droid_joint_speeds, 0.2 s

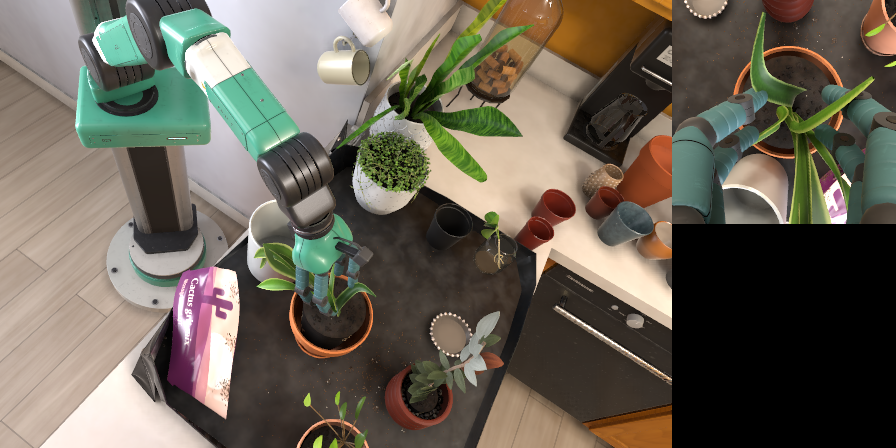R joints -27 41 55 12 60 70, 659 347 228, 29 34 -90, 68 -73 -5, 42, tips 18 -20 150, 18 38 149, -18 34 150, -18 -30 150. Torso joints 805. Camera 916 149 891, -47 28 -84, 21 96 20

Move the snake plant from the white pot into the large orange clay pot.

[0.00, 0.01, 0.16, 0.02, -0.17, -0.05, 0.79, 0.000, 0.000, 0.000, 0.000, 0.000, 0.000, 0.000, 0.000, 0.000, 0.000, 0.000, 0.000, 0.000]
